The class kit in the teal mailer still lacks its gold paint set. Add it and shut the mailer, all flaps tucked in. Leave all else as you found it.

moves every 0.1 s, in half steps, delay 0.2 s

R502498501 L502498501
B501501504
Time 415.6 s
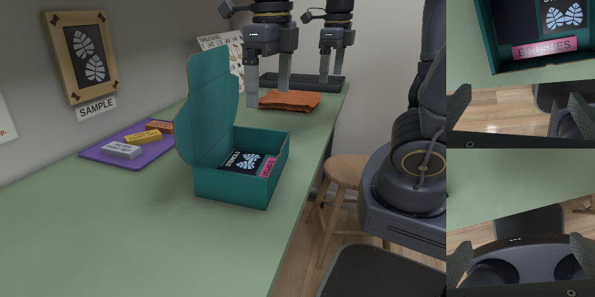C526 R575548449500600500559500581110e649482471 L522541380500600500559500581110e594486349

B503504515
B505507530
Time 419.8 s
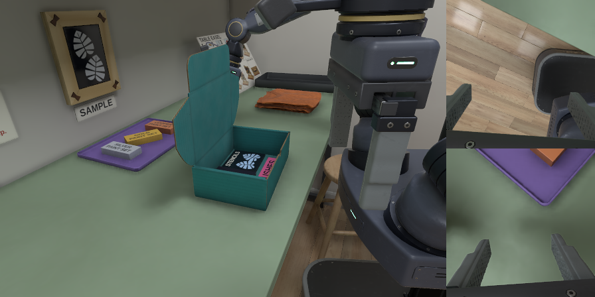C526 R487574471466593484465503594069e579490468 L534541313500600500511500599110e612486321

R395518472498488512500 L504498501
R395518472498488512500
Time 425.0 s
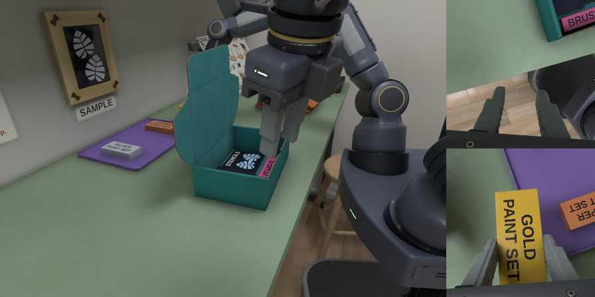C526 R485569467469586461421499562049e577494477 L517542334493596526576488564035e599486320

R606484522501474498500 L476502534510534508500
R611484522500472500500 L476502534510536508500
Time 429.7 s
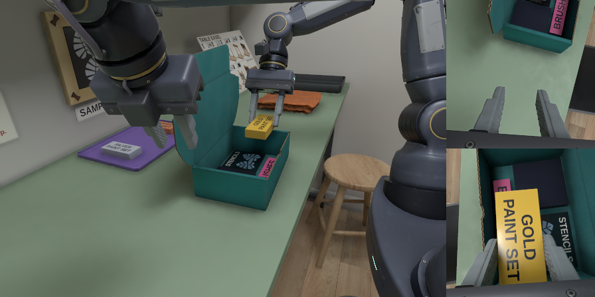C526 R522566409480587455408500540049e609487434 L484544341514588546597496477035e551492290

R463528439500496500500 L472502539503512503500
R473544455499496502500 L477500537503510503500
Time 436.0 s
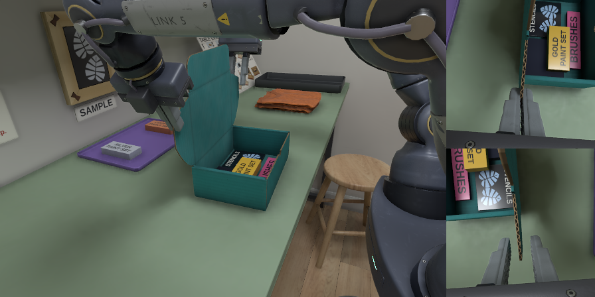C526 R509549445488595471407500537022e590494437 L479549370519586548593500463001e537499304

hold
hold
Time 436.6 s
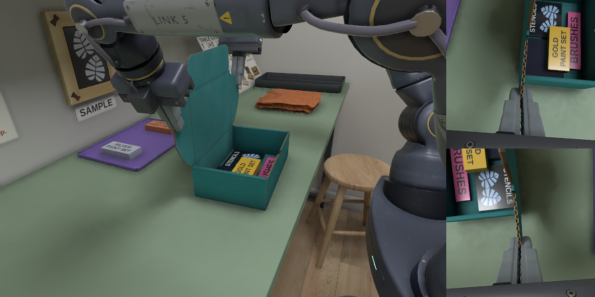C526 R509549445488595472408500540002e590494437 L479549370518586548594500465001e537499303

R516500490500538500500 L518498495500462500500
R514500488500538500500 L518498497500462500500
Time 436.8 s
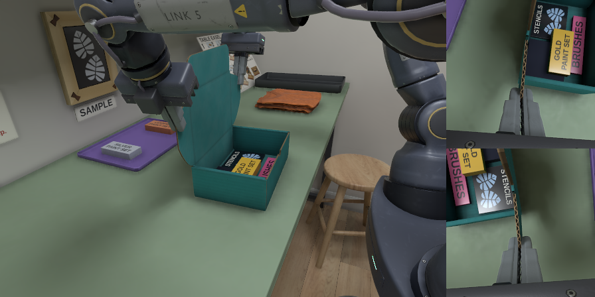C526 R511549445485595473412500548002e593492436 L481549369513586550597500475001e540497302

R514500488500540500500 L519498500500462500500
R515500486500540500500 L519498500500460500500
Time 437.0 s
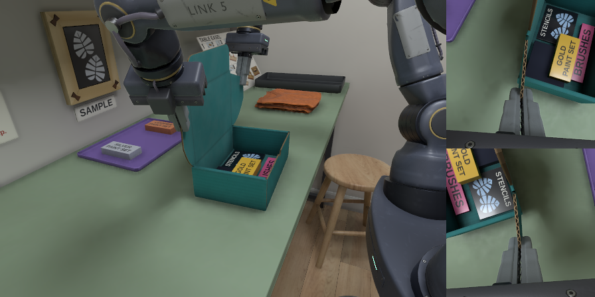C526 R512549444481595476422500562002e599490434 L483549369504586551600501492001e548493298

R513500485500540500500 L521498501500460500500
R511498485500540500500 L520498502501460498500
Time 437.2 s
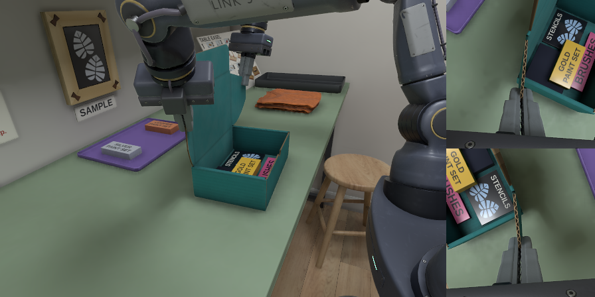C526 R514549442477595479432500573002e603488433 L485549369496586552600501506001e553490297

R509498484500538500500 L518498504499462497500
R509498484500538500500 L517498506498462499500
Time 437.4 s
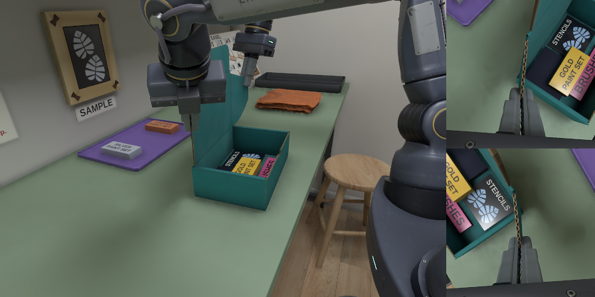C526 R515549441475595482440500580002e604488432 L486549369490585551598501517001e555489296

R507500484500538500500 L519498506500464500500
R507498484500534500500 L517500506500466500500
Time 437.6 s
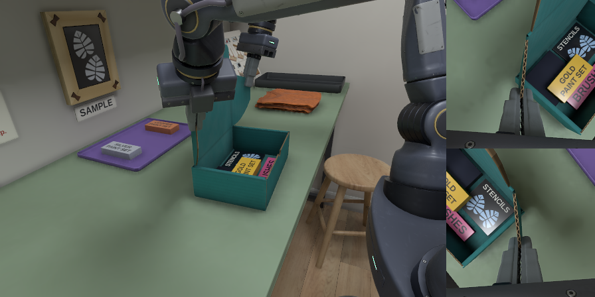C526 R516549440473595485452500588002e607487431 L488549370484586549595500531001e559488295

R505498485500532500500 L515498507500468500500
R505498485500532500500 L515498507500468500500
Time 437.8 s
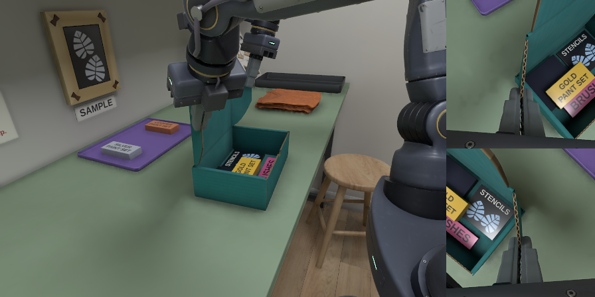C526 R516549438470595490468500595002e611486430 L490549370475585546589500546001e564486294

R505498485500530500500 L514498509501470498500
R505498485500530500500 L512498508501470498500
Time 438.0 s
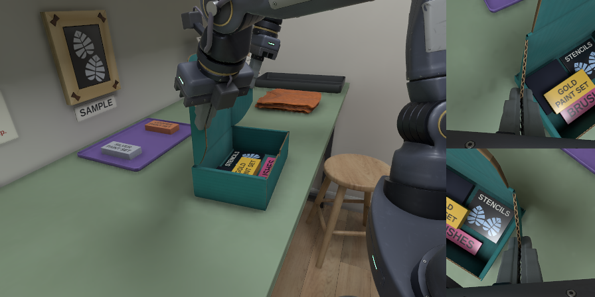C526 R517549437470595493476500597002e611486430 L491549371471585544584501554001e565486294

R502500486500530500500 L512500508498470499500
R501500485500530500500 L512500508500470500500
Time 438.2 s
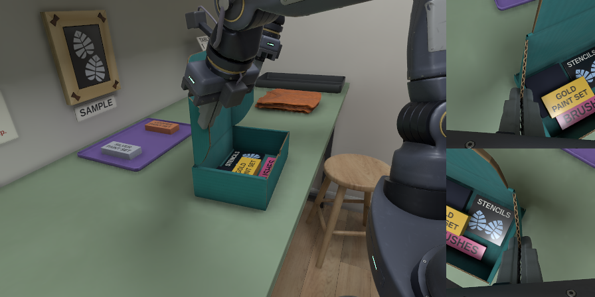C526 R517549435469595496487500599002e613485429 L492549372467585540577500563001e566485294

R501498485500528500500 L511500510500472500500
R501500485500530500500 L510498509501470498500
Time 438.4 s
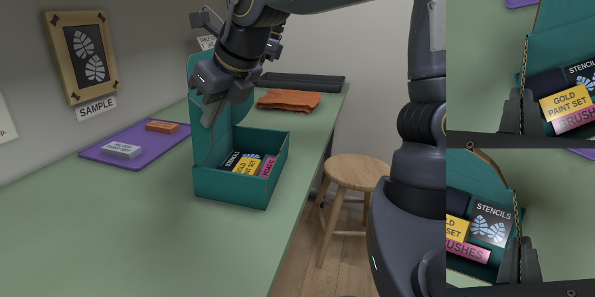C526 R517549434469595500501500600002e613485428 L493549373461585535568500574001e568484296

R501498485500530500500 L509498511501470498500
R499500485500532500500 L510500509500468500500
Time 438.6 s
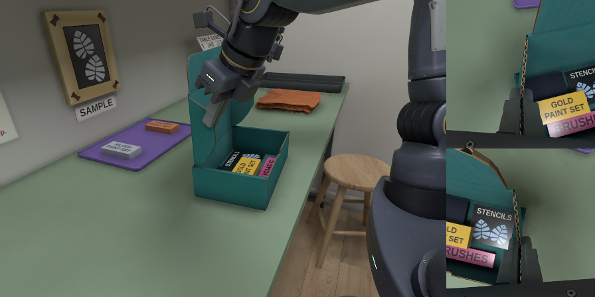C526 R517549433469595503509500600002e613485428 L494549374459585532562500579001e568484296

R501500485501530503500 L511500510500470500500
R503502484503530505500 L514502509501470503500
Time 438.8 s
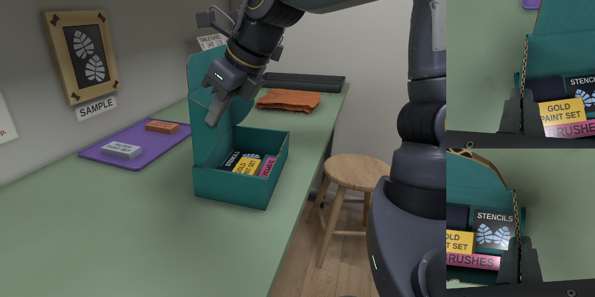C526 R517549431470595506521500598002e613485427 L495549375456585527552500585001e569484298

R507506484503526509500 L517506506504474508500
R511512485504520514500 L520512502506480513500
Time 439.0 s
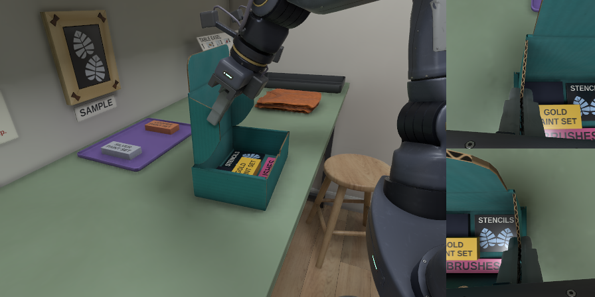C526 R517549430470595510532500595002e612484427 L496549376452585522542500591001e569484301

R519516487506510519500 L522516497507490517500
R525522489508504521500 L524522491508496520500
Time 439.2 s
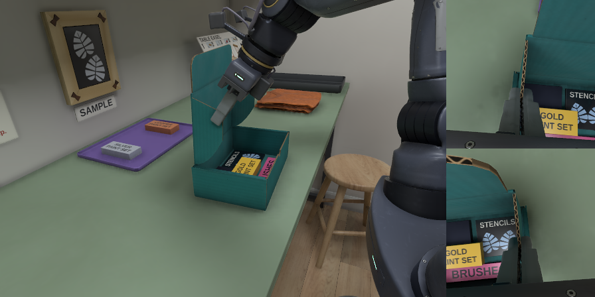C526 R518550428465592516542500591002e615484426 L498550377445581519532500595001e571483302

R524522491508500520500 L524524491508500520500
R521522492509500518500 L521522492507500517500
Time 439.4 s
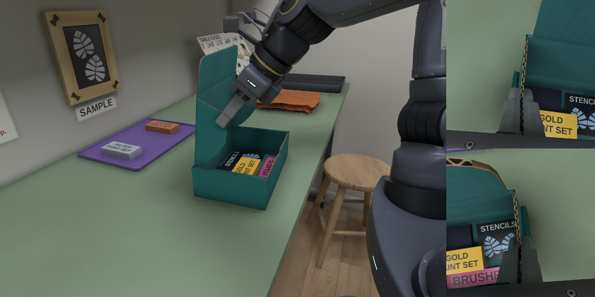C526 R519551427459590518543501590002e618484427 L499551376439577520530499595001e573483301

R520522492508500515500 L520522492506500515500
R517520493506500515500 L517522493504500512500
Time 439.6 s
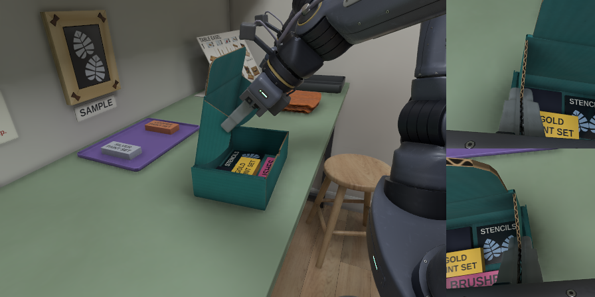C526 R522553426450584522543502590002e625485429 L502553376431569523530498595001e576483298

R516520495504500512500 L515522492504500512500
R515520494505500510500 L515522492503500509500
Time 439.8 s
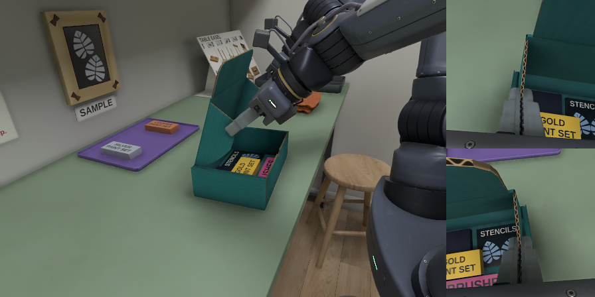C526 R523555425444579525543503590002e628486431 L504555375426563525530498595001e577483297

R515520494505500510500 L513522492503500509500
R515522494505500510500 L513522494503500509500e508498513
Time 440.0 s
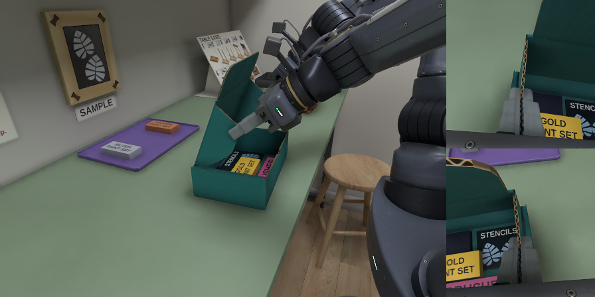C526 R525556425439575526543503590002e630486431 L505556374423558527531497595001e577482297

R515522494505500510500 L513524494503500509500
R514522496505500510500 L513522494503500509500
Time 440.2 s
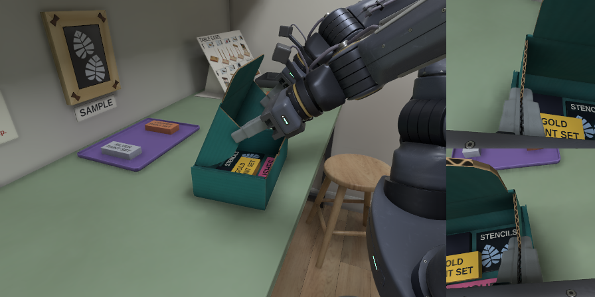C526 R526558424435570528543503590002e632487432 L506558374419552528531497595001e578482298

R512522496505500510500 L511524493503500509500
R512522496505500510500 L511524493503500509500
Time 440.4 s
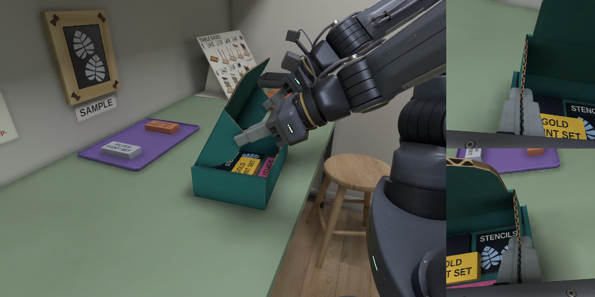C526 R527559424432567529543504590002e633487432 L507559374417548529531497595001e578482299

R510522495506500508500 L510524495504498508500
R510522495504500508500 L510522495504498508500
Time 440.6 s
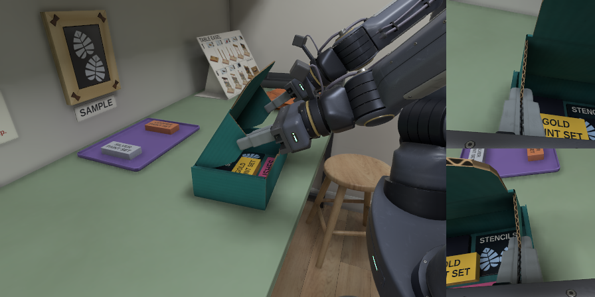C526 R528561423427560531542504591002e633487433 L508561373414541531532496595001e578482303

R506518496503500505500 L508518496501500503500
R505514497 L505516497500502500500
